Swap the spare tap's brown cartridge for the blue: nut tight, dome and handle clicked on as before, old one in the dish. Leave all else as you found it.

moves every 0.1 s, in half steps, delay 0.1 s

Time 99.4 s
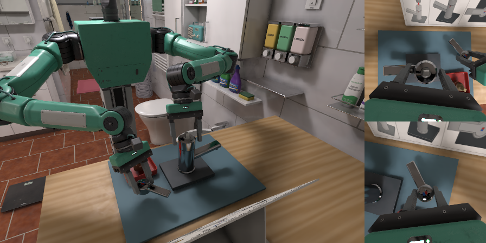C529 R473616355534590473438500422043e363565387 L505600383511592462403501475074e549556484

R526422530500466500500 L499446523
R530426537500464500500 L509430529
R533432543500464500500 L525426534e522462526
R539436548500464500500 L547436541
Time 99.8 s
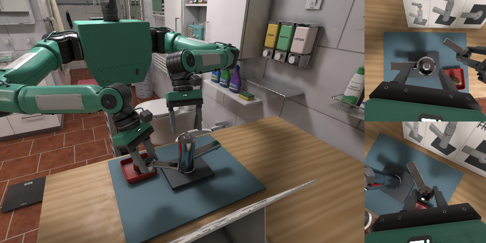C529 R478600362540590483461500408043e366558386 L506588388511592461403501475074e552549487

R542442551500466500500 L565456550
R546450555502466499500 L577474555
R549456558502466499500 L584486557
R549462558500466500500 L585494558
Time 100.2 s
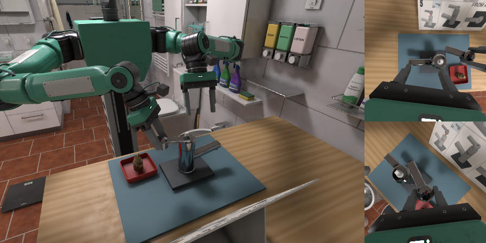C529 R486590371543590493483500401043e372555386 L518580397511592462403501475074e559547498

R546470558500468500500 L584496559
R538480549500474500500 L583496558
R525488534499482498500 L576494553
R511492519500490497500 L561492542
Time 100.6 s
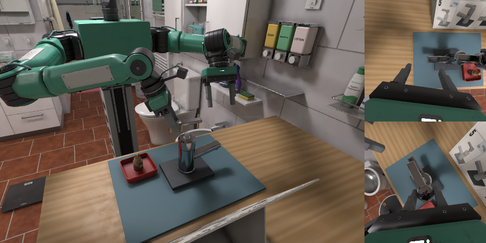C529 R497583384542590504508500400043e383552387 L540579411510592462403500475074e568548519

R502496509 L541492528500500500500
L520494517
R497498500500500500500
L498498501
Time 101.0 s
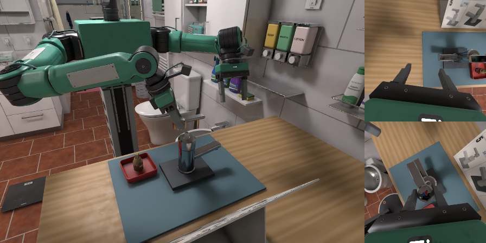C529 R499583386543590505511500401043e384553388 L548578416510592461403500475074e569548525

hold
hold
hold
hold
R493496501 L494496500
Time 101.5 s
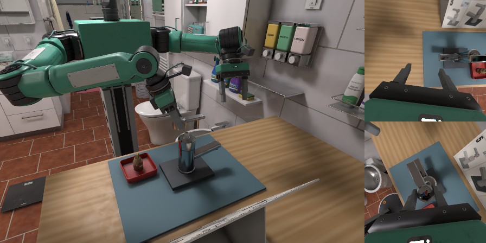C529 R499583386543590505511500401043e384552388 L548578417510592462403500475074e569548525

R491496502
R494496502
L496498501
hold
hold
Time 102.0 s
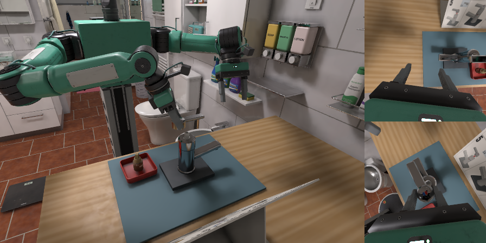C529 R498583386543590505511500401043e384552387 L548578416510592462403500475074e569547525

R503498500
R509500498
R517502495
R526506493500498500500
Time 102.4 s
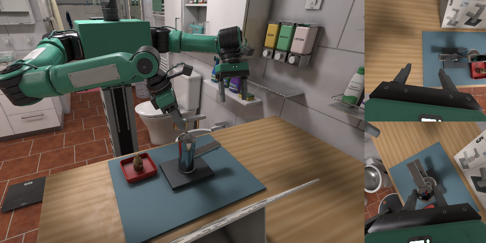C529 R500583385543590505511500401043e385552388 L547578416510592462403500475074e569548525

R524512495
R513518497
R503522497
R498524501
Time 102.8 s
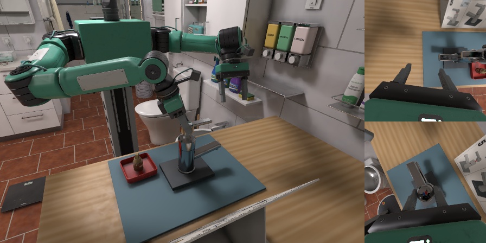C529 R505587384543590506512500401043e390554389 L548578416510592462403500475074e569548525

R497526503
R497526503
R496524501
R496528501
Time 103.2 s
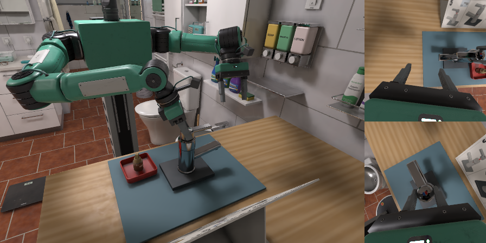C529 R505591384543590505512500401043e390556389 L547578416510592462403500475074e569548525

R496534501
R496538501
R496538501
hold
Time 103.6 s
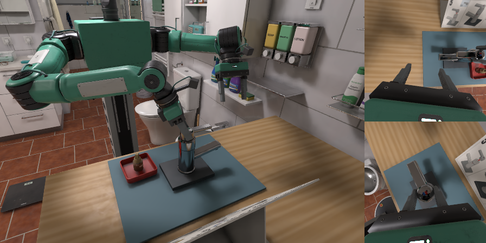C529 R505592384545589505513499401043e389557389 L547578417510592461403500475074e569548524

hold
R496526501
R496514501
R496502501
R496492501
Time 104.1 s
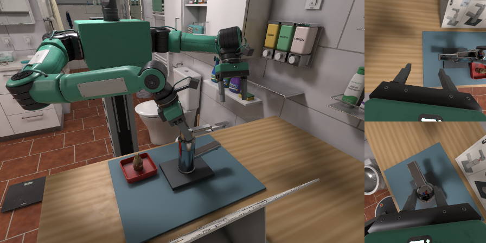C529 R505592384544590505513499401043e389557389 L548578416510592462403500475074e569548524

R496490501
hold
hold
hold
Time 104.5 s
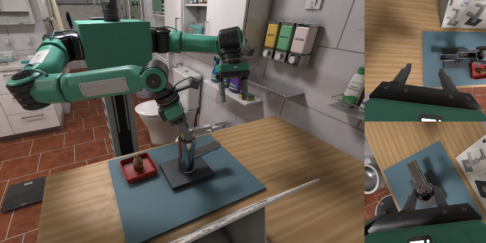C529 R505592384543590505513500401043e390556389 L548578416510592462403500475074e569548525

R496490501500500500518
hold
hold
hold
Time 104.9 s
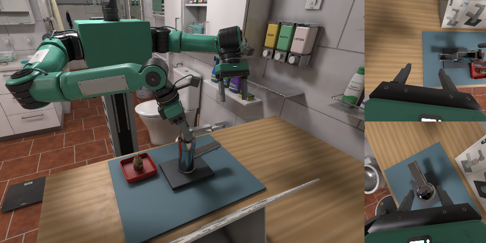C529 R505590384543590505513499401061e389556389 L547578416510592461403500475074e569547525

R498500501
R493490501
R487478501
R476462497
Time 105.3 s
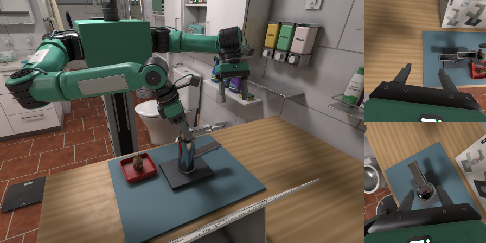C529 R504589384543590505513500401061e389555389 L548578416510592462403500475074e569548525

R466448495500500500509
R454436490
R447430485502500499517
R444434482
